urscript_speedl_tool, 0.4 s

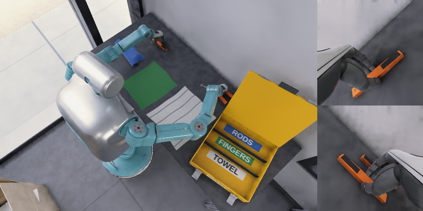R 343 1323 629, 2 100 -3, 80 0 61, 17, tips 16 30 124, 20 62 125, 4 62 125. L -55 1324 1068, 1 100 1, -74 2 -68, 17, tips 16 -28 124, 21 -60 125, 4 -60 125. Base. Camera 1339, -4 92 39, 100 4 0

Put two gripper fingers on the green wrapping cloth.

speedl(in_tool([0.000, 0.000, -0.009, 0.00, 0.00, 0.00]), a=5) # right
rq_move(249) # right
set_thumb([0.000, 0.000, 0.000]) # right
set_index([0.000, 0.000, 0.000]) # right
set_middle([0.000, 0.000, 0.000]) # right
speedl(in_tool([0.000, -0.003, -0.009, 0.00, 0.00, 0.00]), a=5) # left
rq_move(249) # left
set_thumb([0.000, 0.000, 0.000]) # left
set_index([0.000, 0.000, 0.000]) # left
set_middle([0.000, 0.000, 0.000]) # left
set_base([0.000, 0.000, 0.000])
